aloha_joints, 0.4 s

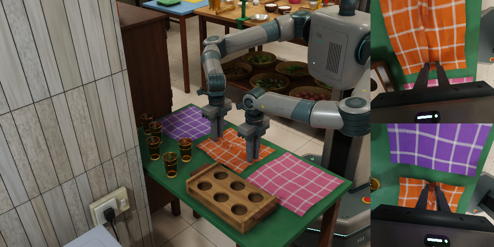R joints 81 18 -88 86 -98 88 -38, 646 -47 763, 0 0 -100, -97 -26 0, 22. L joints 83 33 -92 102 83 -85 -7, 599 148 763, 0 0 -100, -97 -25 0, 22. Torso joints 586. Base. Camera 1282 1109 1648, -33 -78 -52, -90 43 -7
[1.455, 0.585, -1.613, 1.777, 1.449, -1.484, -0.114, 0.18, 1.420, 0.321, -1.544, 1.493, -1.716, 1.541, -0.661, 0.17, 0.586, 0.000, 0.000, 0.000]

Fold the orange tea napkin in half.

[1.451, 0.585, -1.615, 1.776, 1.447, -1.481, -0.114, 0.11, 1.416, 0.320, -1.546, 1.491, -1.719, 1.537, -0.661, 0.12, 0.585, 0.000, 0.000, 0.000]
